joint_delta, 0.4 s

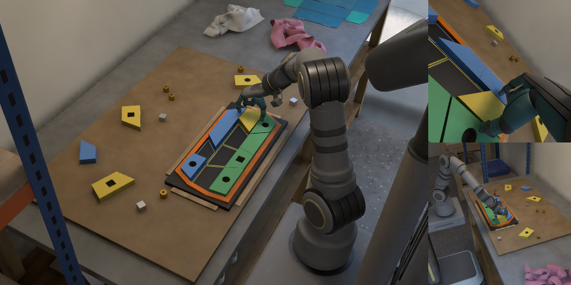R joints 29 17 -28 111 58 45 -93, 387 -289 900, 0 0 -100, 100 0 0, 39, tips 13 5 104, 12 74 105, 5 38 53. Torso joints 481. Base. Camera -35 696 1798, 35 -64 -69, -87 -49 1

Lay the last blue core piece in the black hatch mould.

R483490506501490493516492t500505500i501496500m500499509 B500500500
